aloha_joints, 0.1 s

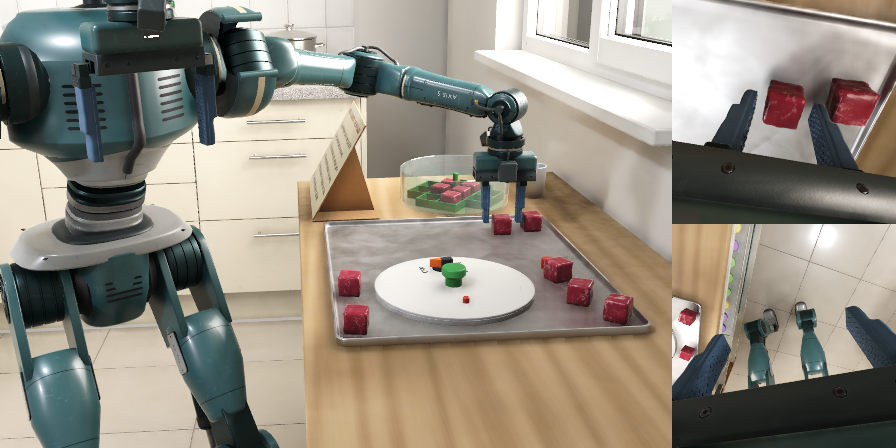R joints 119 25 -98 84 -64 98 -121, 471 -95 327, 0 0 -100, 0 -100 0, 110. L joints 117 110 -123 83 -98 81 -60, 235 664 38, 0 0 -100, 59 81 0, 50. Torso joints 372. Base. Camera 1234 -374 492, -79 52 -31, 56 83 -2
[2.043, 1.928, -2.155, 1.446, -1.710, 1.414, -1.054, 0.46, 2.082, 0.430, -1.703, 1.466, -1.119, 1.704, -2.106, 1.00, 0.372, 0.000, 0.000, 0.000]

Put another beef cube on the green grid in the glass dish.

[2.031, 1.926, -2.146, 1.447, -1.705, 1.413, -1.053, 0.26, 2.084, 0.429, -1.702, 1.463, -1.117, 1.706, -2.107, 1.00, 0.371, 0.000, 0.000, 0.000]
